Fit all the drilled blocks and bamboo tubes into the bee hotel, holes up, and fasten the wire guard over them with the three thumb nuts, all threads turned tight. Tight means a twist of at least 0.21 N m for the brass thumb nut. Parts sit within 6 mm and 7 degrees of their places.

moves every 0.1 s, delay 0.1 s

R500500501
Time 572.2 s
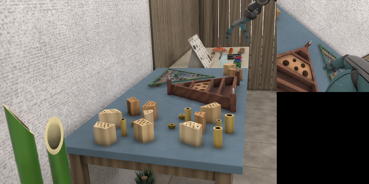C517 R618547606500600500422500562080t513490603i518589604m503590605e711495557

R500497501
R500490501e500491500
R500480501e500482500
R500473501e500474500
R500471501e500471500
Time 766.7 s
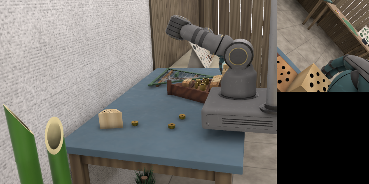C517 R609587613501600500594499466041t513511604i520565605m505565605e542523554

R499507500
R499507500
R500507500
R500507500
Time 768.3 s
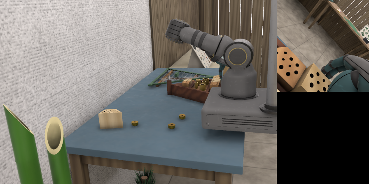C517 R609597612501600500594499466041t513511604i520565605m505565605e541526557

R500507500
R500508500
R500507500e499507502
R500507500
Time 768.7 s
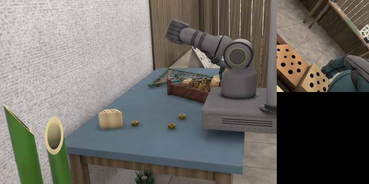C517 R609599612501600500594499466041t513511604i520565605m505565605e541527557

R500507500
R499507500
R500507500
hold
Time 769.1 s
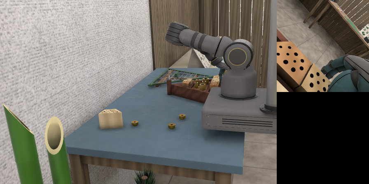C517 R609602612501600500594499466041t513511604i520565605m505565605e541529558

R500503500
hold
R499502500499500500500
R500499500500500500500
hold
R500500500500500500500
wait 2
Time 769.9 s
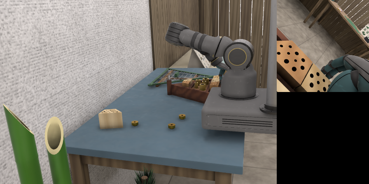C517 R609602612501600500594499466041t513511604i520565605m505565605e541529558

hold
R499499500t500519497i499491499m501491498
Rt500507499i500496499m500496499
R499498500t500499500i500501500m500501500
R500496500t500499500i500501500m499501500
R498487500500499500500t500499500i500502500m500502500
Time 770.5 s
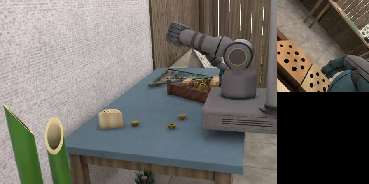C517 R609602612501600500594499466045t513509604i520566605m505566605e541529558

R493478500499496500500i500501500m500501500
R474472500499482500500t500497500i500503500m500503500
R453473499499467500500t500493500i500509500m500509500
R433479498498453500500t500494500
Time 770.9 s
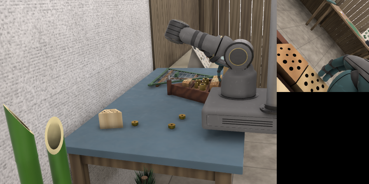C517 R606596612500600499597499474048t513507604i520568605m505568605e540527555

R422486497498446500500i500506500m500506500
R417492496498442500500t500499500
R415497495498441500500
R416499493498441500500
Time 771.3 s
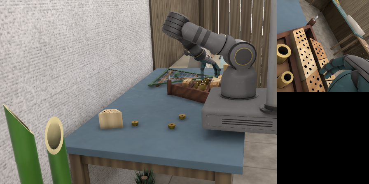C517 R582591612502600498595499530061t512502604i520576605m505576605e537519534

R417500492498441499500
R419500490498442499500
R420500489498442499500
R422500487499442499500
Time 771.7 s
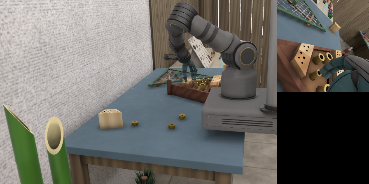C517 R554591609505600497553500584061t512502604i520576605m505576605e543509516

R425500485499441499500
R428500482500441499500
R430500480500441499500
R433500478500441499500
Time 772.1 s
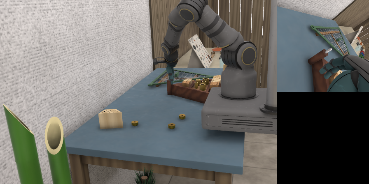C517 R534591605508600500502500600061t512502604i520576605m505576605e550502515

R436499477500442499500
R442498476500445500500
R447497476501448500500
R453496475501451501500
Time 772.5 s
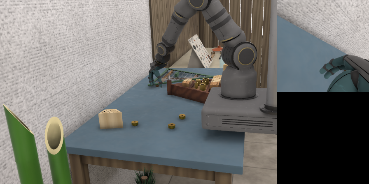C517 R515592597509600504444502583061t512502604i520576605m505576605e560493525

R457495475501453501500
R460495475501455501500e527499550
R460495471501452501500e524506551
R458496466501448501500
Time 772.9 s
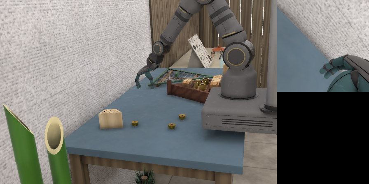C517 R502592589506599509411501546061t512502604i520576605m505576605e569491541

R457496462501444501500
R458496459501442502500
R460496457500442502500
R462497455500442502500
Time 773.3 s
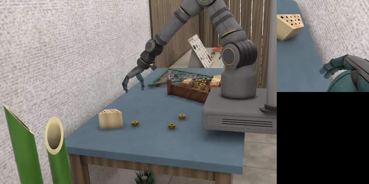C517 R487592576499599514402502481061t512502604i520576605m505576605e573497559

R464498453500442502500e481536534
R467499452500441502500e473538526
R468500450500441502500
R470502449500441502500
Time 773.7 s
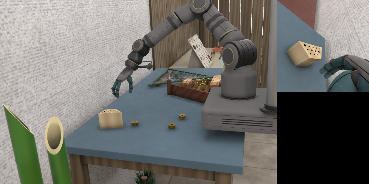C517 R476591561490599510431500427061t512502604i520576605m505576605e566508568

R471506449500442502500
R473510450500444502500
R478516458500455502500
R484521469500469501500
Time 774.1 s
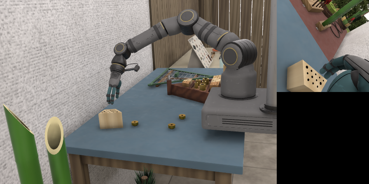C517 R468593547484599503478500402061t512502604i520576605m505576605e555519568

R491518482500484501500
hold
R499505497
hold
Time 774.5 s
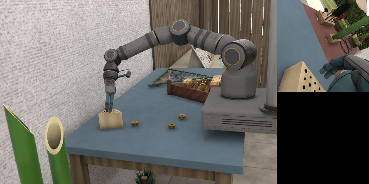C517 R465598540483599500498500400061t512502604i520576605m505576605e545529564

R500500500500500500500
hold
hold
R500505501
R500512501
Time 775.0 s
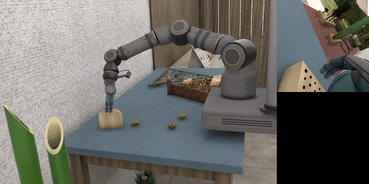C517 R465598540483598500498500400061t512502604i520576605m505576605e545529564

R500517501
R500519501
R500513501
R500508501
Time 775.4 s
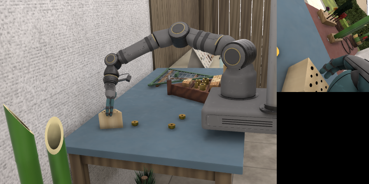C517 R465603541483599500498500400061t512502604i520576605m505576605e544531564

hold
hold
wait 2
Rt500506500i500495500m500495500
hold
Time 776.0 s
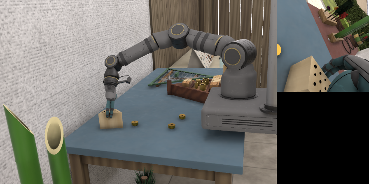C517 R465604541483599500498500400061t512502604i520576605m505576605e544532564

Rt500506500m500495500
Rt500505500i500495500m500495500
Rt500505500i500495500m500495500
Rt500505500i500495500m500495500
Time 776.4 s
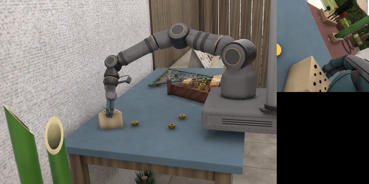C517 R465604541483598500498500400049t513509604i520571605m505570605e544532564

Rt500504500i500495500m500498500
Rt500504500i500498500m500498500
Rt501513498i499495499m500494498
Rt502521496i499491498m500490497
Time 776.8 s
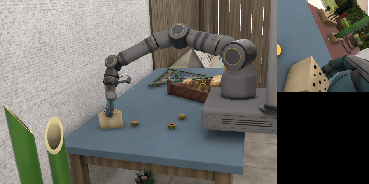C517 R465604541483598500498500400044t512510604i520567606m505567606e544532564

R501493500t502522496i499490499
R502482501t502523495i499488498m500488497
R507468508500506500500
R515457519500517500500
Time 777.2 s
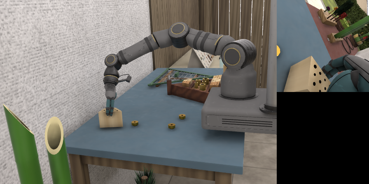C517 R465602541483598500498500400041t513512604i520567605m505567605e544531564

R525454533500531500500
R534459544500544500500
R541469552500552500500
R545478555500557500500
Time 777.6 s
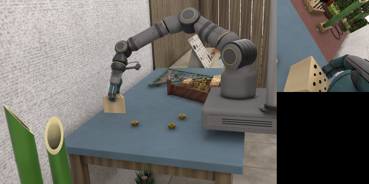C517 R472589550483598506467500406041t513512604i520566605m506566605e556517568

R547485557500559500500
R548489557500559499500
R549493557500559499500
R549495557500559500500
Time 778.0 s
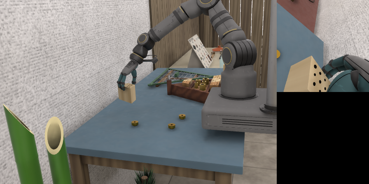C517 R486584568490598514418500443041t513512604i520566605m506566605e575500565

R550496556500560500500
R552497555500560500500
R550497551500557500500
R546496545500551500500
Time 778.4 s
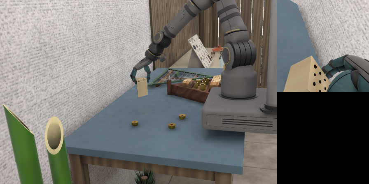C517 R504583587502599517401500510041t513512604i520566605m506566605e583489548

R541495539501545500500
R538494535501541500500
R537494532501540500500e490497475
R538495532501539500500
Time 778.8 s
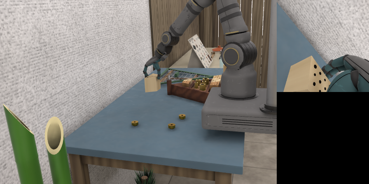C517 R515583597509599515413500550041t513512604i520566605m506566605e581487539

R543496535501543500500
R550496540501548500500
R557495543501554499500
R562494544501558498500
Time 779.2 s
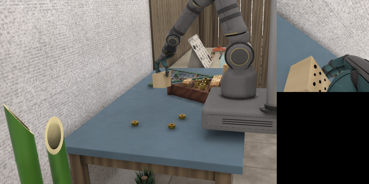C517 R529582607513599508444500583041t513512604i520566605m506566605e578486534

R566495543501559498500
R569495541502560498500
R571495539501560498500
R573495537501560498500t500522496m499489498
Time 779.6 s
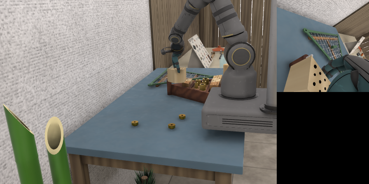C517 R552581620515599498512501599041t513512604i520566605m506566605e570489536

R575496535500560498500
R576496533500559498500
R577496532500559498500
R578496530500559499500t502523495i500489499
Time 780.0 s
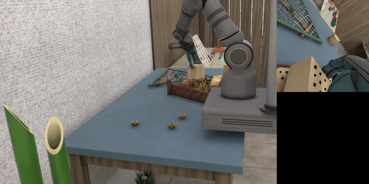C517 R572580629513599489563500578041t512512605i520566605m505566605e564493543

R579497529500559499500
R580497527500559500500
R581498526500559500500
R580500525500558500500
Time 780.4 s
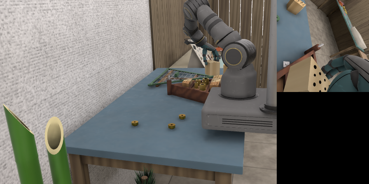C517 R596578638504599484597500526041t512512605i521566605m505567605e562504560

R572504522500551500500
R558509517500539500500
R539510510500525500500
R521507505
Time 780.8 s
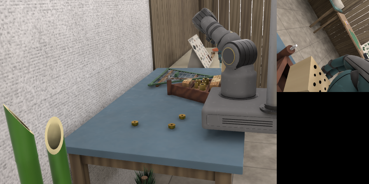C517 R618580645495598483596500474041t512512604i521566606m505567605e573519580

hold
hold
hold
hold
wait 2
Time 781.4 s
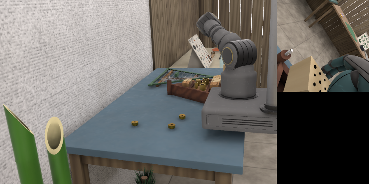C517 R621582646494599484594500467041t512512604i521566606m505567605e579524584

R499499499
R498499499500501500500
hold
hold
Rt503523495i498489498
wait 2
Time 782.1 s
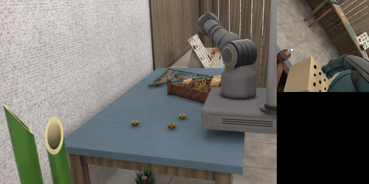C517 R621582645494599484594500466041t512512605i520566606m505567605e579524584

hold
R499500501500501499500
R499502501
R499504501499501499500
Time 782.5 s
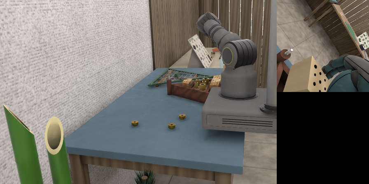C517 R621582646494599484594500466041t513512605i519567605m505566605e579524584

R499505500
R499506500
R499507500
R500507500
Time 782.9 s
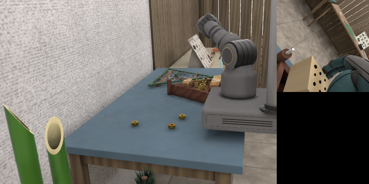C517 R621583646495598483594499465041t513512605i519567605m505566605e579526585

R500507500
R500507499
R499507499
R499507500
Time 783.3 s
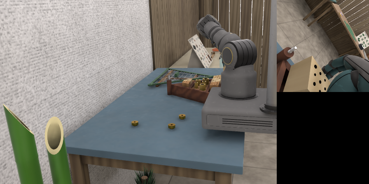C517 R621586646495598483594499465041t513512605i519567605m505566605e579527585

R499507500
R499507500t500523495
R499507499
R499507499
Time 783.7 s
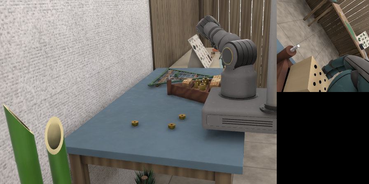C517 R621588646495598483594499465041t513512605i519567605m505566605e579528585

R500507499
R500506500
R500506500
R500506500
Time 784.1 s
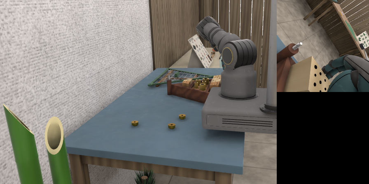C517 R621590646495598483594499465041t512512604i519566605m505567606e579529586

R500507500
R500507499
R499507499
R499507499
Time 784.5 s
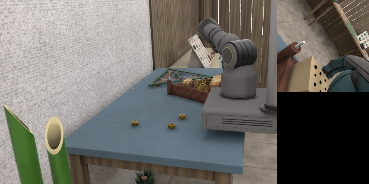C517 R621593646495598483594499465041t512512604i519566605m505567606e579530586

R499507500
R500507500
R500507500
R500506500
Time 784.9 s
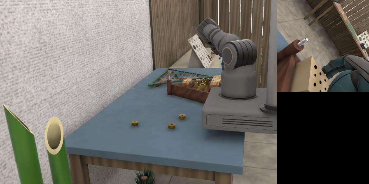C517 R621595646495598483594499465041t512512604i519566605m505567606e578531586

R500507500
R499507500
R499507499
R499507499
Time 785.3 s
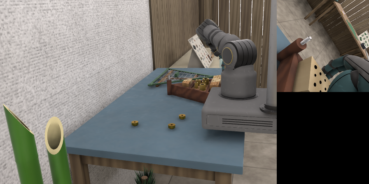C517 R621598646495598483594499465041t512512604i519566605m505567606e579532587

R499507499t503522495
R500507500
R500507500
R500506500
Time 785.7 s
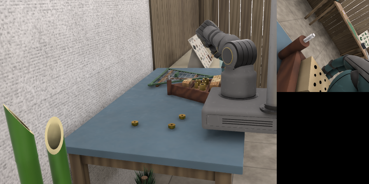C517 R621600646495598483594499465041t512512604i519566605m505567606e578533587

R500505500
hold
hold
hold
